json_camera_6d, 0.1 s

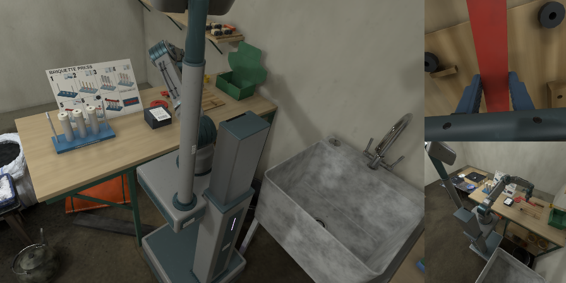R -182 -325 1533, 4 70 71, -46 -62 64, 34. Base. Camera 866, 11 -76 -65
{"arm": {"position": [-0.182, -0.325, 1.533], "rotation": [-0.887, 0.355, -0.297, -0.461, -0.618, 0.637], "gripper": 0.034}, "base": [0.000, 0.000, 0.000]}

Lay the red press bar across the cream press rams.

{"arm": {"position": [-0.222, -0.323, 1.488], "rotation": [-0.880, 0.364, -0.305, -0.473, -0.615, 0.631], "gripper": 0.023}, "base": [0.000, 0.000, 0.000]}
